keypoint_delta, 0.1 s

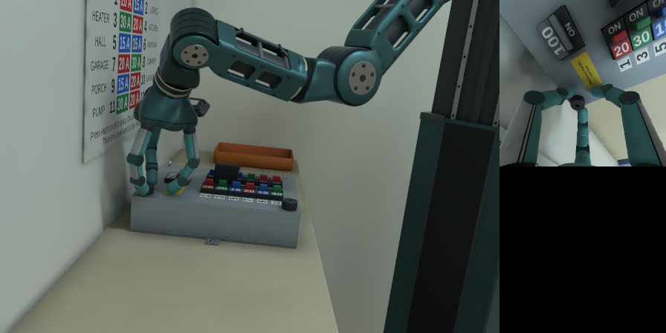R -129 220 772, -7 100 0, 47 3 -88, 36, tips 0 -24 152, 21 12 152, -26 15 154. Base. Camera 300, 2 23 97, 100 -10 0

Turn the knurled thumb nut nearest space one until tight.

R471502510502499498497500506t500499500i500501500m504497498 B500500499
